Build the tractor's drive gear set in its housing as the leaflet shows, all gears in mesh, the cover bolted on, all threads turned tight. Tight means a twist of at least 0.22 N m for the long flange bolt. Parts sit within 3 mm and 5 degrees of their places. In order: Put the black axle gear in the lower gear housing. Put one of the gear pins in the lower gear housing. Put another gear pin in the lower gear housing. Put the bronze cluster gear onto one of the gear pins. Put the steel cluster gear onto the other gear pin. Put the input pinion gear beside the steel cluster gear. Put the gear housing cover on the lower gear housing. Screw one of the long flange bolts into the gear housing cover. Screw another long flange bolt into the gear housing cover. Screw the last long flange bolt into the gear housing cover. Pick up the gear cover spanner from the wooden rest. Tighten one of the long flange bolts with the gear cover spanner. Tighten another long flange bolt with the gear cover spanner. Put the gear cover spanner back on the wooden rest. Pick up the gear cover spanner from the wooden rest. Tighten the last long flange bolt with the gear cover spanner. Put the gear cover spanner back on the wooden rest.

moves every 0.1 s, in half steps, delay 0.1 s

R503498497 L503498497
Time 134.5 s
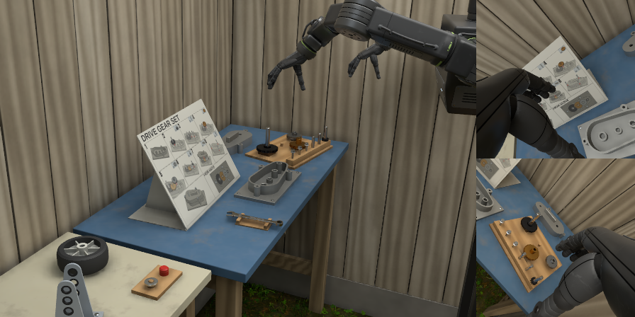C522 R616617749500600500402500521080t513490603i518589604m503590605r489590602l476588586e710595740 L540610675500600500598500479081t513510603i518411604m503410605r489410602l476412586e574546596

hold
Ri501500500r500491501l500498501
Rm501500500r500464495l502480506
Ri502500500m502500500r502446473l505455497
Rr502457456l506448473
Rr502480463l503468461
Rl501489471
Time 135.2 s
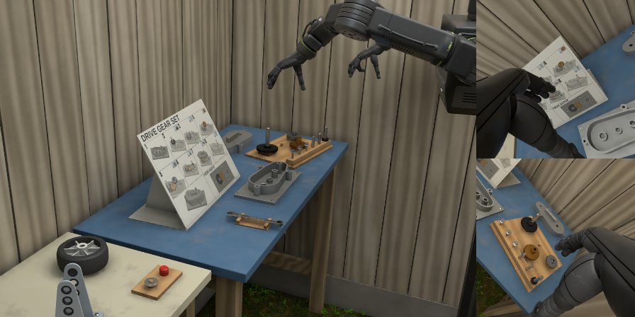C522 R616617749500600499402500521080t513490603i520589604m505590605r491536578l481543583e710595740 L540610675500600500598500479081t513510603i518411604m503410605r489410602l476412586e574546596

Rl500500486
Ri500499500r500500495l501500495
R500514497500502500500t500506501i500491501m500494500 L499494482500502500500
R500540497500504500500t500511501i500486501m500488500 L497484459500506500500
R502570496500506500500t500511501i500486501m500488500 L496474430500508500500
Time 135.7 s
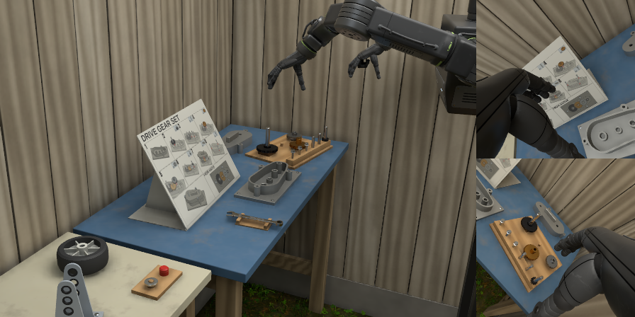C522 R616617749500600499402500521080t513491604i520586605m505588605r491533556l482532551e710595740 L540610674500600500598500479081t513510603i518411604m503410605r489410602l476412586e574546596

R502596496501510501500t500512500i500488500m500488500e511542471 L494464408500512500500
R503614494501512501500t500511500i500496500m500489500e510550466 L494458391500514500500e499472387
R502624496501512501500t500505500i500497500m500495500e507550466 L494454382500516500500e509472377
R496628496500512500500i500500499 L493452378500516500500e516476373
R487630498500512500500t501514499i500492499m500494499r500501499l500501499 L492452377501516499500e525482371
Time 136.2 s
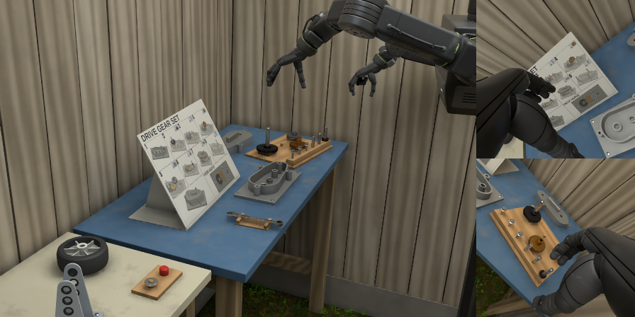C522 R616633749500600499404500527051t513507605i520570606m505571605r491533555l482532550e712602734 L538604660499600500596500472081t513510603i518411604m503410605r489410602l476412586e573542577

R469624499500512500500t500502500i500498500m500497500r500501500 L490452375499516499500
R446616498501512501500t500514499i500493500m500492499r500500499l500500499 L492454374499518499500
R421594497503512500500t499496500i500503500m500501500r500500501l500500501 L492452374499518499500
R398570499503514500500e396566512 L491452372499518499500
R383542500503514500500i500504500 L491452372499516499500
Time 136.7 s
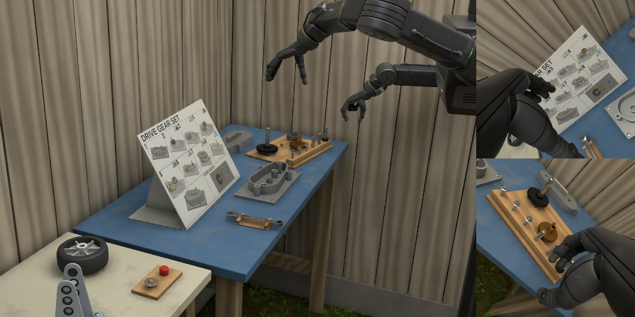C522 R610658749500600499406501535035t513517604i520564605m505565605r492534555l482533549e705611734 L537595636499600500592501461081t513510603i518411604m503410605r489410602l476412586e579540551

R371520499501514501500 L491452372499516499500
R366504499501512501500 L492452374500516500500e560520403
R364494501501512501500e363536505 L492452374500516500500e561522413
R364490501501512501500e360528496 L492452374500516500500e561524422
R365488502501514501500 L492452374499518499500
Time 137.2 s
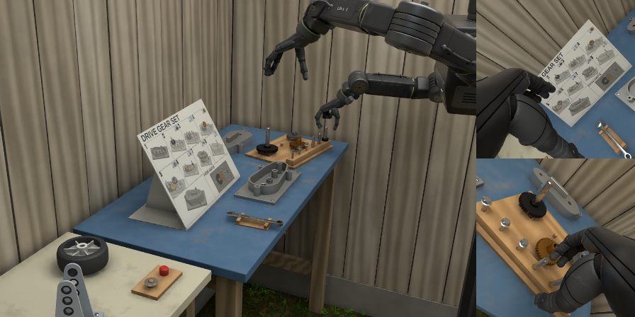C522 R584666749501600499410501543044t512511604i520568605m505568605r492534556l482533551e680623735 L534585609499600500587501450081t513510603i518411604m503410605r489410602l476412586e590543531

R365488502500514503500 L493452375500518497500
R364488501500514503500 L492452377499516499500
R364488501501514501500 L493454384500514500500
R365488502501514501500 L494458394500510500500
R375488501501512501500 L497468421
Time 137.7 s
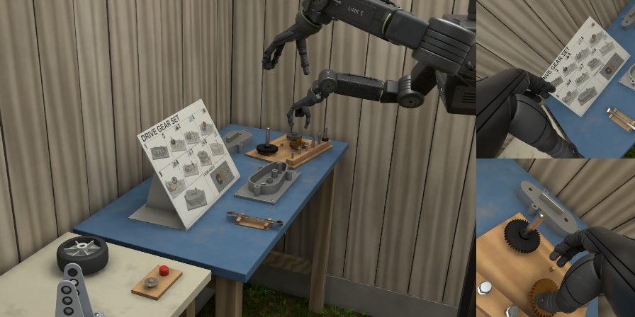C522 R557665749501600499414501552044t512511604i520568605m505568605r492534556l482533551e652626731 L532575585500600500580500441081t513510603i518411604m503410605r489410602l476412586e601549518

R385488500 L500482450
R405490501503506503500 L502490479
R425492501
R450494502
hold
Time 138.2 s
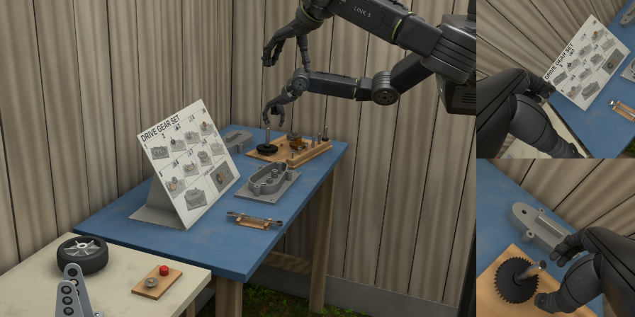C522 R535664749501600500417501556044t512511604i520568605m505568605r492534556l482533551e629621723 L531572575500600500579500439081t513510603i518411604m503410605r489410602l476412586e604552515

hold
hold
hold
hold
hold
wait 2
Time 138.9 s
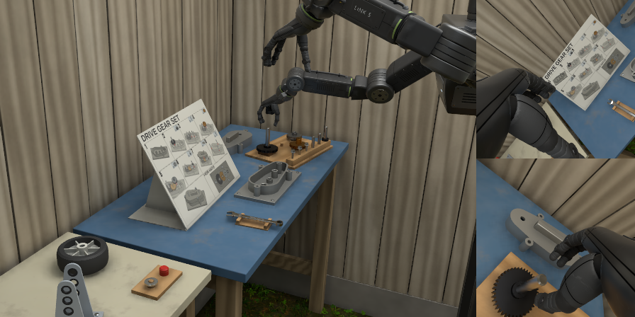C522 R532663749500600501418500557044t512511604i520568605m505568605r492534556l482533551e625619722 L531571575500600500579500439081t513510603i518411604m503410605r489410602l476412586e604551515

R504496502 L506498500
hold
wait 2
R503502500t500501500i500499500
R501512501t500506500i500495500m500496500
R500522500497500500500
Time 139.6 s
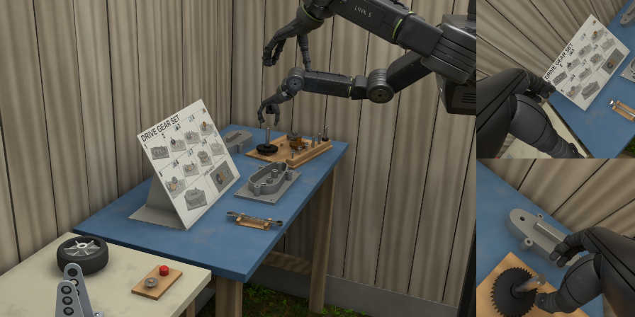C522 R532663749500600500418500557044t512511604i520568605m505568605r492534556l482533551e626619722 L531571575500600500579500439081t513510603i518411604m503410605r489410602l476412586e604552515

R500530500i500495500m500496500
R501536501t500504500i500496500m500496500
R501536501t500504500i500496500m500496500
R503534500i500496500m500496500
R503528500t500504500i500496500m500496500
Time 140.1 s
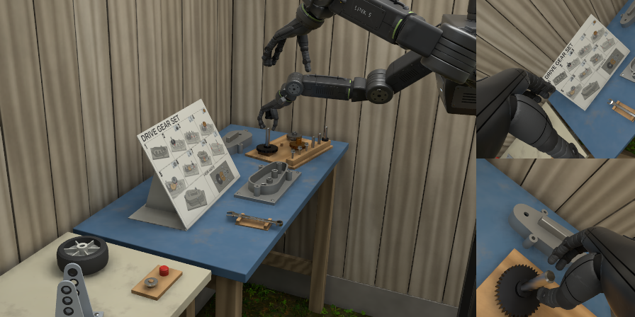C522 R531669750500600499418501557030t512518604i520561605m505562605r492534556l482533551e624620721 L531571575500600500579500439081t513510603i518411604m503410605r489410602l476412586e604552515

R503520500t500504500i500496500m500496500
R503512500t500504500i500496500m500496500
Rt500504500i500496500m500496500
Rt500504500i500496500m500496500
Rt500504500i500496500m500496500
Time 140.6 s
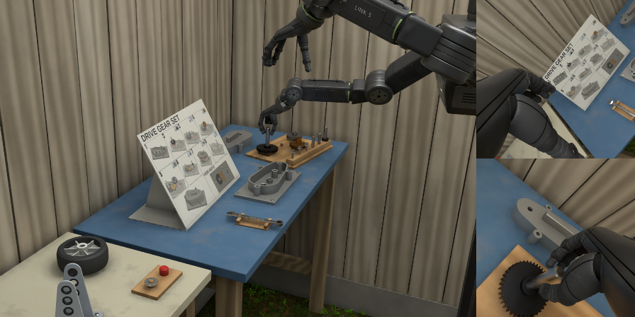C522 R531673750500600499418500557020t512523605i520555605m505556605r492534556l482533551e624620720 L531571575500600500579500439081t513510603i518411604m503410605r489410602l476412586e604552515

Rt500504500i500496500m500496500
Rt500505500i500496500m500496500
Rt500501500i500498500m500498500
Rt501509497i499497499m500498499r500500499l500500499
Rt502517493i499493497m500494497r500500497l501500498
Rt503523490i498490496m500491495
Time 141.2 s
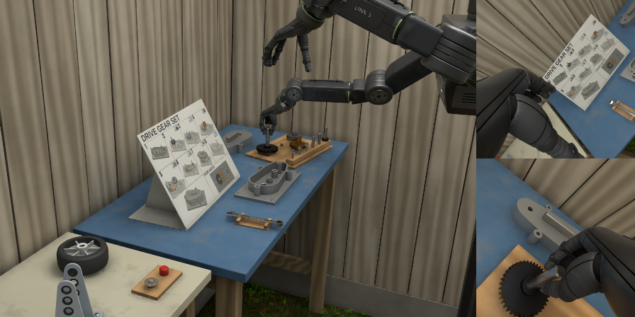C522 R531673750500600499418500557011t512527605i520550605m505550605r492534556l482533550e624620720 L531571575500600500579500439081t513510603i518411604m503410605r489410602l476412586e604552515

Rl501500498
Ri498489496m499490496r500500498l500500498
R501492499r500500498
R503470500500498500500r500500498l500500498
R502446496500494500500r500500498
R500434470500486500500
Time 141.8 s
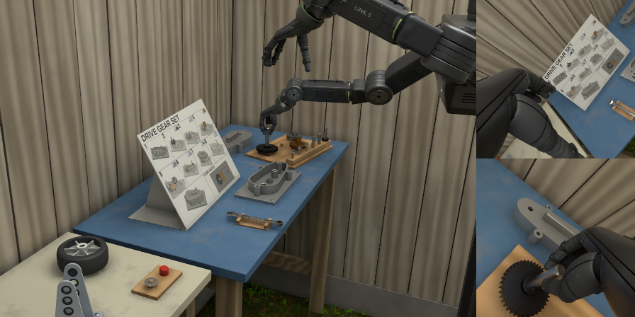C522 R531673750500600499418501557007t513530604i520550605m505550605r492534551l482533547e624620720 L531572575500600500579500439081t513510603i518411604m503410605r489410602l476412586e604552515

R498434439500478500500t502520492i498488495m500491495r500500498l500501498
R498450409500472500500
R496468392500468500500
R493484384500468500500r500501498l500501498
R493490381500466500500
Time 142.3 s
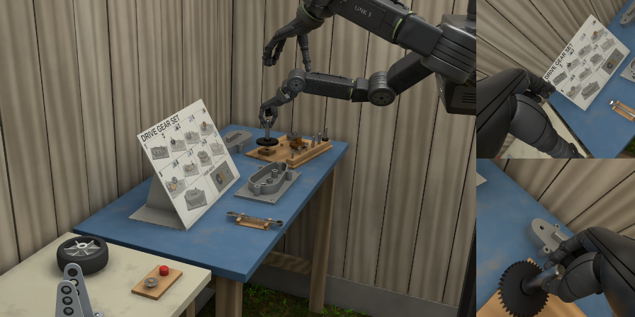C522 R531663738500600500410500545007t513529604i521550605m505549605r492534549l482534544e627622720 L532571575500600500579500439081t513510603i518411604m503410605r489410602l476412586e605552515

R493492381499466501500 L503498500
R495492380499466501500
R495492380499468501500r500501500e487508474
R495492380500468500500
R493492381500468500500
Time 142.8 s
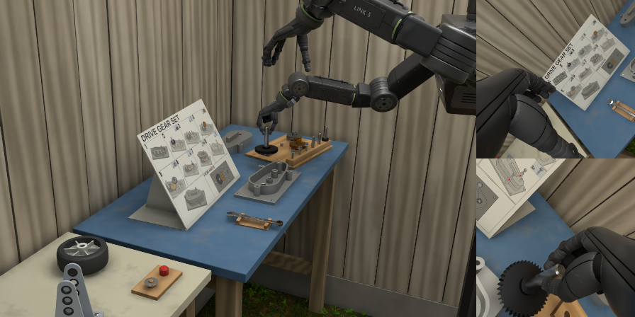C522 R528662715500600500403500523007t513529604i521550605m505549604r492535547l482535543e626625715 L531571575500600500579500439081t513510603i518411604m503410605r489410602l476412586e604552515

R494492382500468500500
R493492381497468500500
R494492382497468500500
R494492382499468501500
R494492382499468501500e470490465
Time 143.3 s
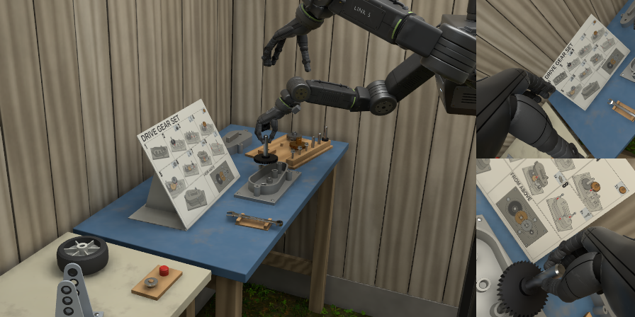C522 R527661691500600500400500502007t513530604i521550605m505549604r492535547l482535543e623626708 L531571575500600500579500439081t513510603i518411604m503410605r489410602l476412586e604552515

R494496388500472500500e467484470
R495504398500476500500e470486471
R498518428e480494472
R500528462e491500478
R503524486e496502487
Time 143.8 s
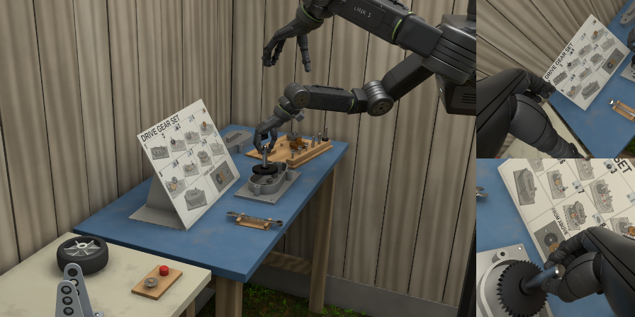C522 R525663670500600500401500484007t513530604i521550605m505549604r492535547l482535543e618625702 L531572575500600500579500439081t513510603i518411604m503410605r489410602l476412586e604552515

R503514497e499500493
hold
hold
Ri497487495r499501499
hold
